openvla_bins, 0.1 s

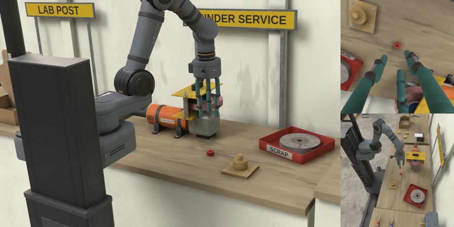R 143 -7 1733, 7 94 34, -91 20 -36, 48. Camera 753, -6 -94 -33

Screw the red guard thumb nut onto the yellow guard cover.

128 144 133 127 113 124 96
